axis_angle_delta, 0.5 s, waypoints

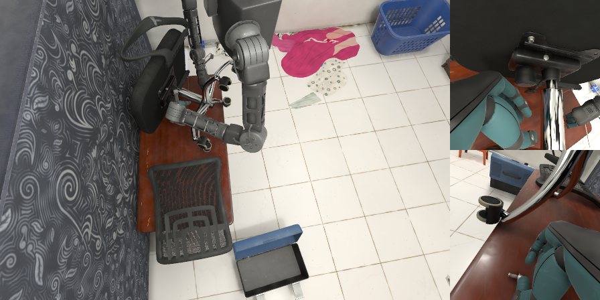R 107 -143 383, -21 9 -97, 31 95 2, 11, tips 17 28 106, 18 65 107, 6 44 74, -10 40 66. L 287 93 667, -69 -38 -62, -73 42 55, 22, tips 15 -29 124, 21 -66 126, 4 -66 125, -12 -66 122. Base. Camera 322 794 1839, -12 -32 -94, -95 32 1

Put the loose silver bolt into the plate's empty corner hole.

right position: 0.0 0.0 -1.0; rotation: -0.86 -0.50 -0.12 0.7; gripper: 1.0; thumb: 0.0 0.1 0.0; index: 0.0 0.0 0.1; middle: 0.0 0.0 0.1; ring: 0.0 0.0 0.1
left position: 0.1 0.0 0.0; thumb: 0.0 0.0 0.0; index: 0.0 0.0 0.0; middle: 0.0 0.0 -0.1; ring: 0.0 0.1 0.0
base: 0.0 0.0 0.0
